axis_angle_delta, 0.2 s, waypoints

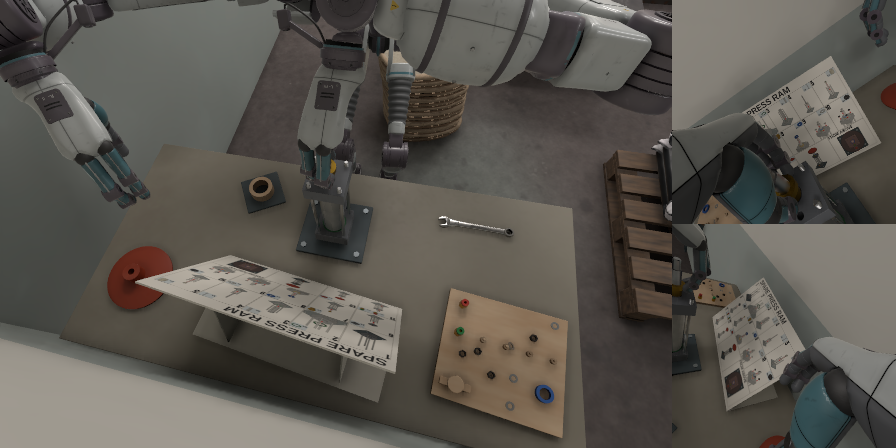R 718 -353 304, 0 0 -100, 80 60 0, 87, tips 21 4 153, 34 111 155, 10 111 155. L 641 -21 272, 3 1 -100, -100 7 -3, 26, tips 21 -35 153, 34 -80 154, 9 -81 154. Base. Camera 999 88 789, -42 -13 -90, -16 98 -6

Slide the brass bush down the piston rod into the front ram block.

right gripper: 8.7; thumb: 0.0 0.0 0.0; index: 0.0 0.0 0.0; middle: 0.0 0.1 0.0
left position: 0.0 0.0 -0.5; gripper: 1.1; thumb: 0.2 -2.2 -0.6; index: -0.2 1.0 -0.3; middle: -0.1 1.0 -0.4
base: 0.0 0.0 0.0
